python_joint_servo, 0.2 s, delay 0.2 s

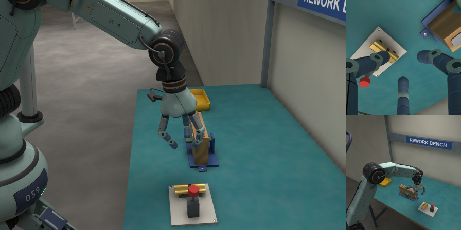R joints -6 18 91 3 52 -35, 524 67 140, 13 8 -99, 77 62 15, 47, tips 0 -32 147, 28 16 147, -27 15 146. Torso joints 174. Base. Camera 747 -661 577, -30 85 -43, 95 32 -3
arm.servo_j([-0.097, 0.312, 1.597, 0.059, 0.903, -0.614])
arm.gripper.move(0.047)
arm.move_thumb(0.000, -0.032, 0.147)
arm.move_index(0.028, 0.016, 0.147)
arm.move_middle(-0.027, 0.015, 0.146)
torso.move(0.174)
base.move(0.000, 0.000, 0.000)

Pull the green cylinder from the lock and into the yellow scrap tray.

arm.servo_j([-0.292, 0.206, 1.804, -0.014, 0.687, -0.222])
arm.move_thumb(0.000, -0.031, 0.147)
